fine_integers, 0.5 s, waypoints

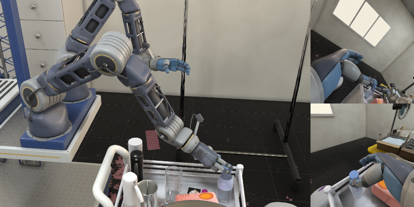R 831 -220 179, 68 36 -64, 47 -88 0, 56, tips 13 5 104, 20 73 105, 5 74 105, -8 34 55. L 653 116 364, 39 -92 0, -92 -39 -3, 71, tips 12 2 105, 18 -82 105, 3 -82 105, -11 -82 102. Camera 714 -1183 913, -10 87 -48, 99 12 0
83068,-22036,17877,-25961,-6428,-12108,5592,1299,518,10433,1984,7336,10534,510,7405,10548,-819,3357,5548,65305,11606,36449,14931,-10183,15150,7149,1220,248,10459,1773,-8170,10514,343,-8152,10548,-1055,-8187,10214

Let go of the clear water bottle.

79219,-23696,28508,-25959,-6445,-12099,5595,1305,529,10436,2063,7407,10509,506,7422,10548,-817,3354,5474,65298,11615,36447,14898,-10248,15164,7171,1228,254,10447,1767,-8176,10510,346,-8171,10548,-1049,-8256,10204
